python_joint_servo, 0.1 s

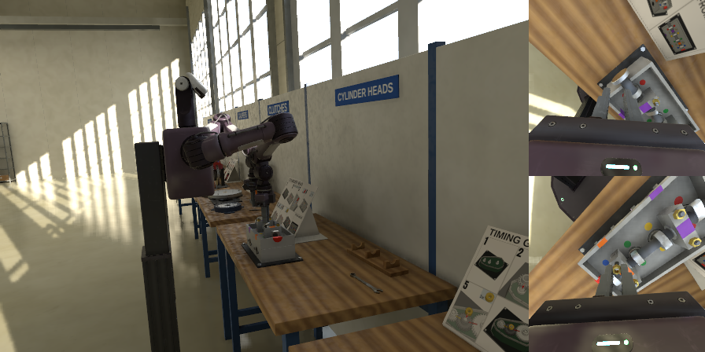R joints 105 17 -113 118 -67 5 -134, 351 -26 172, -1 0 -100, 60 80 0, 12. L joints 121 46 -129 129 -65 7 -149, 370 192 198, 0 1 -100, 69 -72 0, 22. Torso joints 815. Base. Camera -65 -1566 579, 26 96 -13, 96 -27 -6
right.servo_j([1.834, 0.290, -1.965, 2.052, -1.171, 0.083, -2.341])
right.gripper.move(0.012)
left.servo_j([2.120, 0.808, -2.253, 2.253, -1.141, 0.118, -2.608])
left.gripper.move(0.022)
torso.move(0.815)
base.move(0.000, 0.000, 0.000)

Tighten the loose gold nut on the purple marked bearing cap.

right.servo_j([1.832, 0.291, -1.967, 2.054, -1.169, 0.079, -2.340])
right.gripper.move(0.000)
